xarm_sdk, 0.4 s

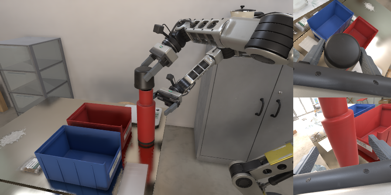R 591 -103 145, 53 83 -17, 84 -54 1, 110. L 628 -34 320, 65 37 -66, 50 -87 0, 71. Camera 504 530 523, 17 -87 -46, -98 -20 0
right.set_servo_cartesian([590.9, -102.9, 145.0, 177.9, -80.0, 59.5])
right.set_gripper_position(850)
left.set_servo_cartesian([628.1, -34.1, 319.5, -179.7, -48.5, 29.6])
left.set_gripper_position(552)

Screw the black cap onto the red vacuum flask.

right.set_servo_cartesian([591.1, -102.7, 145.5, 178.4, -80.2, 58.9])
left.set_servo_cartesian([626.2, -49.7, 311.2, -180.2, -48.8, 30.8])
left.set_gripper_position(477)
